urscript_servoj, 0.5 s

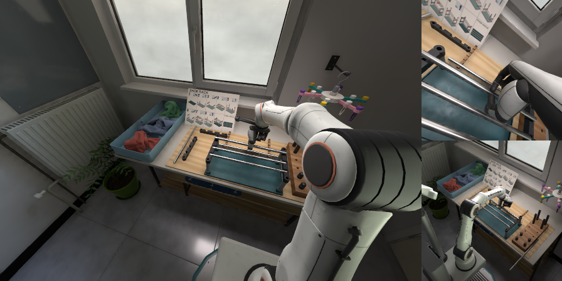R joints -12 15 102 -20 45 8, 641 132 147, -21 2 -98, 98 -3 -21, 0, tips 25 52 154, 27 82 156, 9 64 89, -14 61 80, -31 59 72. Torso joints 458. Base. Camera 21 181 731, 70 21 -68, 29 -96 0
servoj([-0.2152, 0.2633, 1.7746, -0.3571, 0.7918, 0.1422])
rq_move(255)
set_thumb([0.025, 0.052, 0.154])
set_index([0.027, 0.082, 0.156])
set_middle([0.009, 0.064, 0.089])
set_ring([-0.014, 0.061, 0.080])
set_little([-0.031, 0.059, 0.072])
set_torso([0.458])
set_base([0.000, 0.000, 0.0000])

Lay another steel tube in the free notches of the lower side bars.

servoj([-0.2317, 0.2785, 1.7762, -0.4132, 0.7889, 0.2004])
set_thumb([0.027, 0.064, 0.148])
set_index([0.029, 0.069, 0.149])
set_ring([-0.014, 0.061, 0.079])
set_little([-0.030, 0.059, 0.073])
set_base([0.000, 0.000, 0.0004])
